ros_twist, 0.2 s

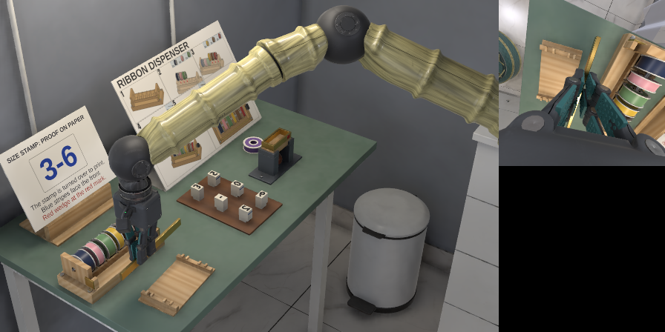R 938 -191 104, -1 -1 -100, 84 -55 0, 6. Camera 754 986 1153, -2 -81 -58, -100 3 0

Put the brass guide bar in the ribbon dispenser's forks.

twist: {linear: {x: 0.162, y: -0.062, z: 0.121}, angular: {x: -0.08, y: 0.05, z: -0.13}}
gripper: {position: 0.000}
